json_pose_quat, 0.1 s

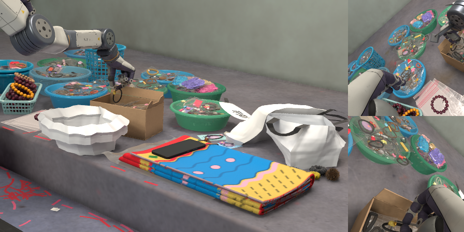R 710 -223 131, 0 0 -100, 100 5 0, 0, tips 17 38 107, 19 52 108, 6 45 65, -10 42 57, -22 41 52. L 451 -9 360, 0 0 -100, -100 0 0, 96, tips 15 12 123, 21 -106 124, 4 -106 125, -13 -107 122, -28 -104 102. Camera -678 -1662 620, 73 62 -28, 66 -75 4
{"right": {"position": [0.710, -0.223, 0.131], "rotation": [0.000, -0.690, -0.724, 0.001], "gripper": 0.000, "thumb": [0.017, 0.038, 0.107], "index": [0.019, 0.052, 0.108], "middle": [0.006, 0.045, 0.065], "ring": [-0.010, 0.042, 0.057], "little": [-0.022, 0.041, 0.052]}, "left": {"position": [0.451, -0.009, 0.360], "rotation": [0.000, -0.707, 0.707, 0.000], "gripper": 0.096, "thumb": [0.015, 0.012, 0.123], "index": [0.021, -0.106, 0.124], "middle": [0.004, -0.106, 0.125], "ring": [-0.013, -0.107, 0.122], "little": [-0.028, -0.104, 0.102]}}

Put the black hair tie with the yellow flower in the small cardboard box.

{"right": {"position": [0.707, -0.225, 0.111], "rotation": [0.000, -0.693, -0.721, 0.001], "thumb": [0.017, 0.043, 0.105], "index": [0.020, 0.046, 0.105], "ring": [-0.010, 0.042, 0.058], "little": [-0.021, 0.041, 0.053]}}
